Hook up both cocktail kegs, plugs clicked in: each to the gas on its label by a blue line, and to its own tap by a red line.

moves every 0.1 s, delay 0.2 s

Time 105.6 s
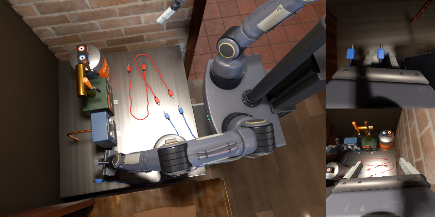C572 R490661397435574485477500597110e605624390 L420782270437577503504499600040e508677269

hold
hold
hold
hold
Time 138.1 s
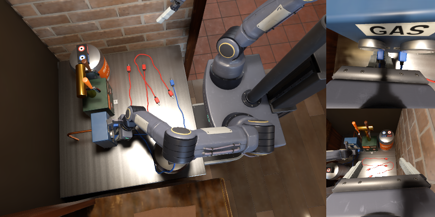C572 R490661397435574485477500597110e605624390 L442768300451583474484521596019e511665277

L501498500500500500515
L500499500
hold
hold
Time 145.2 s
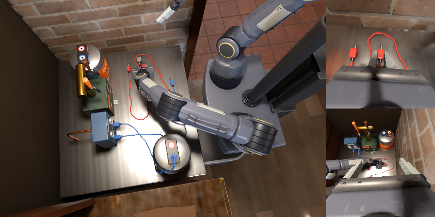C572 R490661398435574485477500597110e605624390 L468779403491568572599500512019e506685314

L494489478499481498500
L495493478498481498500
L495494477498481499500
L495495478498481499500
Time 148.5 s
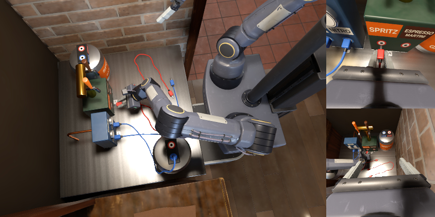C572 R490661398435574485477500597110e605624390 L440769343427567487483500599019e506676297

L494499498
L496499499
hold
hold
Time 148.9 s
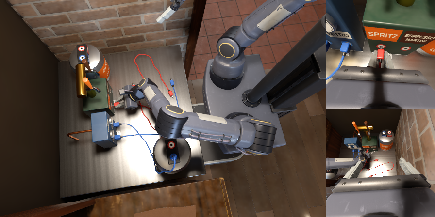C572 R490661398435574485477500597110e605624390 L438769342427567487483500599019e505676297

L496499499
L492499498
L489499498
L490499498
L491499498
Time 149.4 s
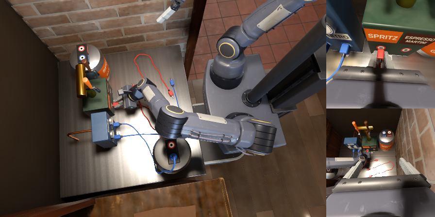C572 R490661398435574485477500597110e605624390 L436769342427568487483500598019e505677297

hold
hold
hold
L498499499
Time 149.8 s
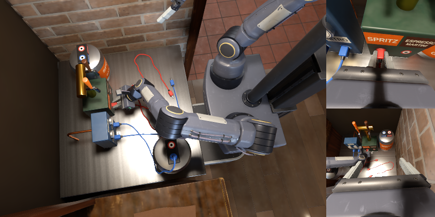C572 R491661398435574485477500597110e605624390 L435769342428568487483500598019e505678297

L501499500
L502499500
L503499500
hold
hold
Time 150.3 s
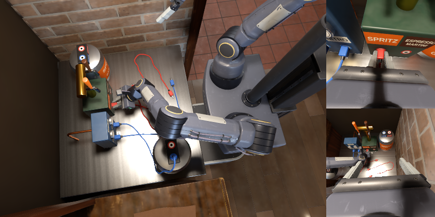C572 R490661398435574485477500597110e605624390 L435769342427567487483500599019e505677297

L502499500500500500515
L501499500
hold
hold
hold
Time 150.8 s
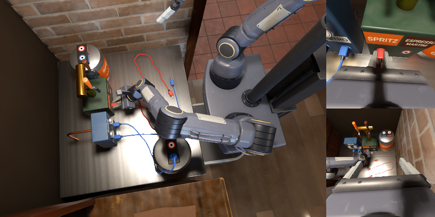C572 R490661398435574485477500597110e605624390 L435769342427567487483500599019e505677297

hold
hold
R507507497500500500460 L508491499
R515515495500499500460 L516482497
R529518495499494500460 L525471492499501500500
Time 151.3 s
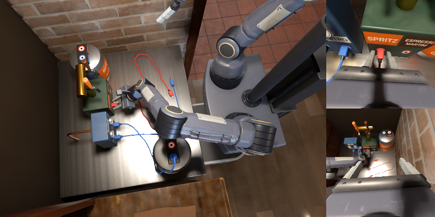C572 R490661398435574485477500597110e605624390 L435768342427567487483500599034e505677297

R540519495499489500460 L530464487498503500500
R540522494498485500460 L534460484494507501500
R532526491498482500466 L535461484490511501500
R522532489498481500500 L535460483488514501500
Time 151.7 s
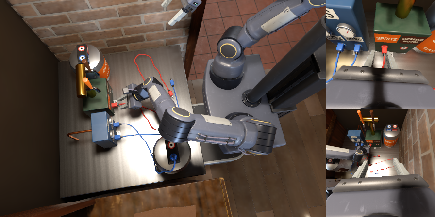C572 R505670395437574475464502593060e617631390 L447754337426566488488504599034e511662290

R514536486497480500500 L535459482488515501500
R507538484497480499500 L535458480488514501500
R501538484498481500500 L534458480490513500500
R495539484498481500500 L533456478492511500500
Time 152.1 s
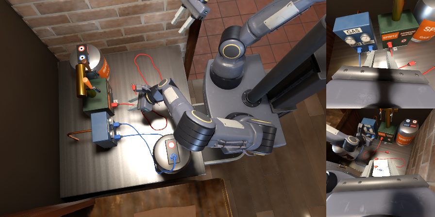C572 R511683391446572457442505581041e620633398 L460739331423564493505518598034e520649284

R492539483498481501500 L531457476494509500500
R490538483498481501500 L529458474497506500500
R489538484498481501500 L527457471499504499500
R488538484498481502500 L523457469502502499500
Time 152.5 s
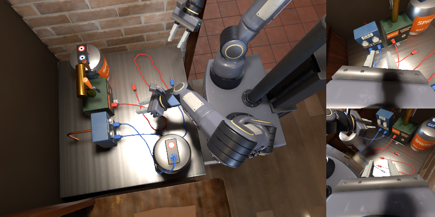C572 R508702383462570440420507559041e600626414 L475719321422563498521528594034e547630270

R487539484498481502500 L519457466505499499500
R486540483499481502500 L513459462507497499500
R485540483499481503500 L507461458509495499500
R485541483499481503500 L498465456512493499500
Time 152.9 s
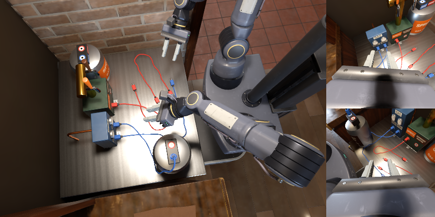C572 R503716377477568430408507537041e577623419 L483704309423564501521524595034e570623263

R485542484499481503500 L490469455513492499500
R484544483500480503500 L481475453512492499500
R485543483500480502500 L477482454510494500500
R486543483500481502500 L478488461506496500500
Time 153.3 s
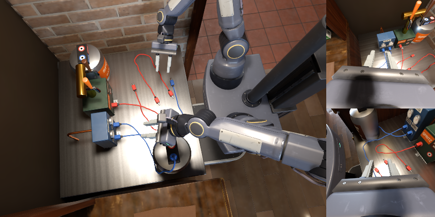C572 R496734370495566425401504510041e543627417 L481690290424564504512507599034e592622262

R487544483500482503500 L482492469
R489545484501483503500 L488495477
R491545484501484502500 L492496481
R494539487501490501500 L497497489
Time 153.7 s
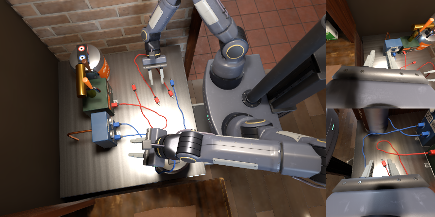C572 R490753363514566426402501482041e518641414 L471685275424564505507500600034e591622262

R497533489501495501500
R500525492
R501519495
R501511497
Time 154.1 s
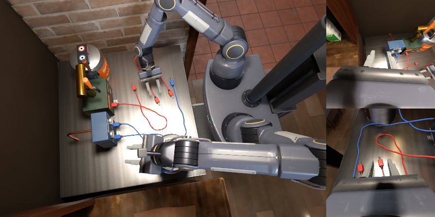C572 R487769357523567429405500469041e503656409 L470685271424564505507500600034e589622261

R500503499
hold
hold
hold
hold
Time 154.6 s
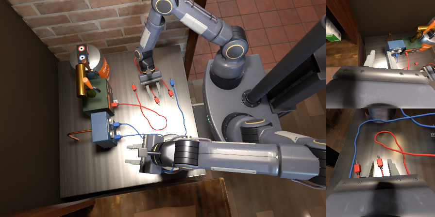C572 R487773356523567429405500469041e500660408 L470685271424564505507500600034e589622261

hold
R502499501
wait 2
R501499500
L501500501
R501500499
R503506498
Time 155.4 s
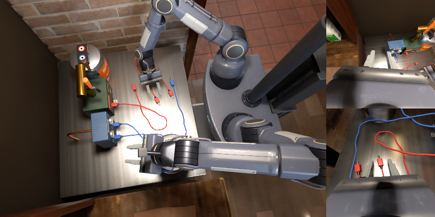C572 R487773356522567430405500469041e501660409 L470685271424564505507500600034e589622261

R505512496501501500500
R505517494502501500500
R504517493
R503515494
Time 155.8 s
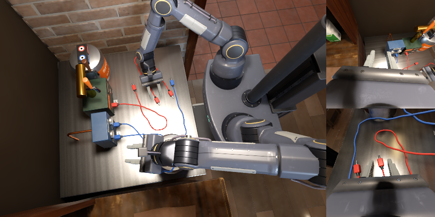C572 R488776355522568430405500470041e499662409 L470685271424564505507500600034e589622261

R502511496
R502506497 L502499500
hold
hold
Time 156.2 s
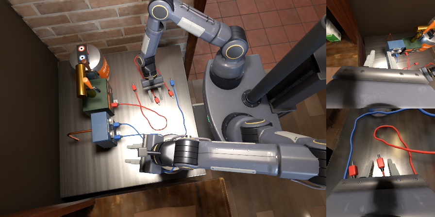C572 R489782353522568430405500470041e497667408 L470685271424564505507500600034e589622261

R501499500500500500460 L501499500
hold
hold
hold
hold
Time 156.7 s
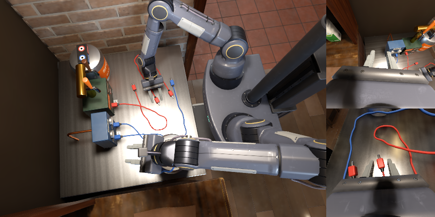C572 R489782353522568430405500470032e496667407 L470685271424564505507500600034e589622261

hold
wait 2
R500489499
R500476497
R502461494
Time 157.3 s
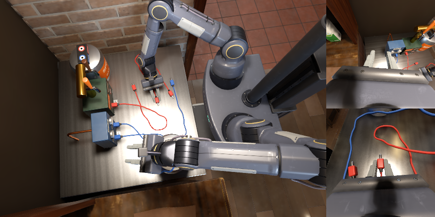C572 R489782353522568431405500470019e496667407 L470685271424564505507500600034e589622261

R505454493501502500500
R506456494504509500500
R506464496506515500500
R505474498507518500500
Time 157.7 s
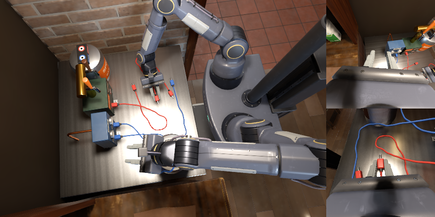C572 R490768351521569431404500471019e503655406 L470685271424564505507500600034e589622261

R504479499507519501500
R505481499507519501500
R505481499507519501500
R505481499507518502500
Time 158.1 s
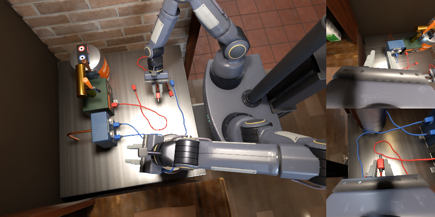C572 R492756349504576435400501495019e516640406 L470685271424564505507500600034e589622261

R505480500507519503500
R505480501507518503500
R503479502507519503500
R499480503506519503500
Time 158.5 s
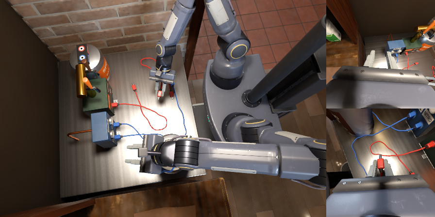C572 R494747349483582446403497526019e532629405 L470685271424564505507500600034e589622261

R494482505506519504500
R487491507505518505500
R482501509504519506500
R478509510503519506500
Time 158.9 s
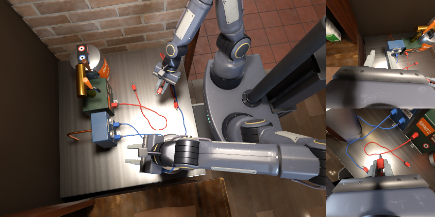C572 R493740351468585458413490548019e542623402 L470685271424564505507500600034e589622261

R476510509502519506500
R475512507500519507500
R475513506498519508500
R474515506496518508500
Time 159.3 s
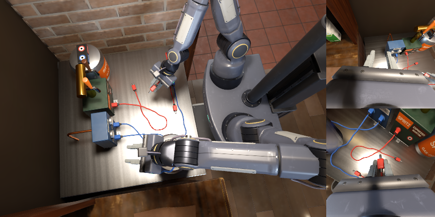C572 R484743354452583474430481569019e534628406 L470685271424564505507500600034e589622261

R473516506494517508500
R473518507492517508500
R472519507490516507500
R472518507488515506500
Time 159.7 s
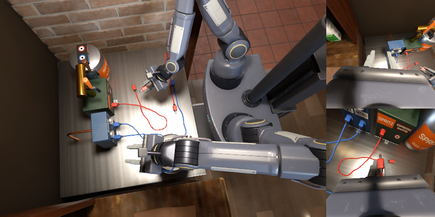C572 R472749356437576484452478585019e519638405 L470685271424564505507500600034e589622261

R472518507487514505500
R467521508488511504500
R461525509490509502500
R462524509494505501500
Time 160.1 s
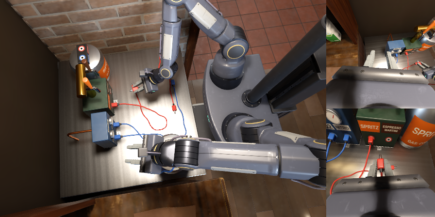C572 R460757359428568488474490596019e506652409 L470685271424564505507500600034e589622261

R468518508
R473511505
R480504501
R489500499
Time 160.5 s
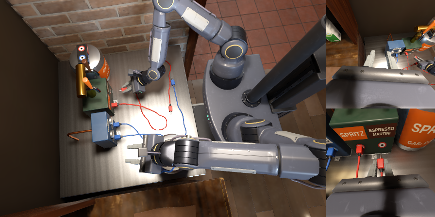C572 R444767363425565488483499599019e499664413 L470685271424564505507500600034e589622261

hold
hold
hold
hold
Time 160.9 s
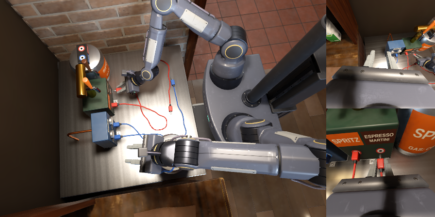C572 R438768363425565487482499598019e498666412 L470685271424564505507500600034e589622261

R497500501500501498500
R493500501500501497500
R492499500
R493499499
R493499499
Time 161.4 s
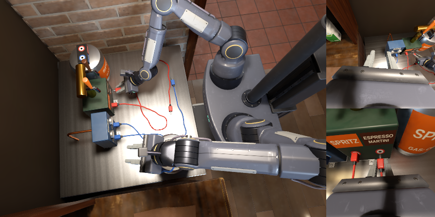C572 R437769363427567488483499599019e498665411 L470685271424564505507500600034e589622261

R493499499
hold
R499499500
hold
